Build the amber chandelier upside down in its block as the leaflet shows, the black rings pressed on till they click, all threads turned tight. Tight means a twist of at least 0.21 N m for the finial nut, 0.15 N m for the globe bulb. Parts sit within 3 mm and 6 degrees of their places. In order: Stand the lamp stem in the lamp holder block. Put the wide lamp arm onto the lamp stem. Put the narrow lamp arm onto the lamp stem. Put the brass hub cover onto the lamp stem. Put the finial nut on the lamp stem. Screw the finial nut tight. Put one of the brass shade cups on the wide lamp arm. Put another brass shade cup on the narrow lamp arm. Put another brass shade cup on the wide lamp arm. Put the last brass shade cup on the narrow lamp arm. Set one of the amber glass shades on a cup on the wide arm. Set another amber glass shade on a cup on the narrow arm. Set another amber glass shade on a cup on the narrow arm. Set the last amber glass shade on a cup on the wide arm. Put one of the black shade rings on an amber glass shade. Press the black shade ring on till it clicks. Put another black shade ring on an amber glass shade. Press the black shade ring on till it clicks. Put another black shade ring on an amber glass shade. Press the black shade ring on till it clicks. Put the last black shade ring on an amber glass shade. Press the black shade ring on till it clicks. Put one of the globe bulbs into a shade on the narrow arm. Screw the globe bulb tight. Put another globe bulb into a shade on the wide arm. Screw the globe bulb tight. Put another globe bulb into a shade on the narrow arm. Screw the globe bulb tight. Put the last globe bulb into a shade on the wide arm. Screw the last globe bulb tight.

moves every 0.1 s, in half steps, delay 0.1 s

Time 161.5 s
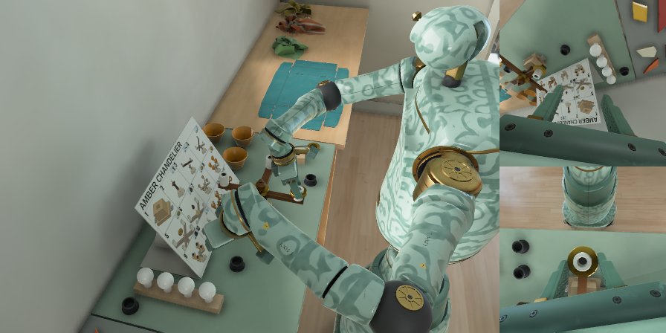C541 R530724477532595498499499400047e556679535 L480684399477588541414501449062e549645331

R500510500
R500510500
R502510501
R502510501
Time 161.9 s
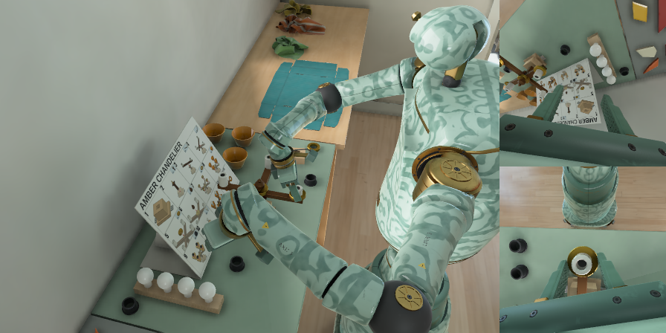C541 R529727477531595498499499400047e557681535 L480685399477588541414501449062e549645331

R500510500e505512494
R501506498500500500515e505512494
hold
R500502500
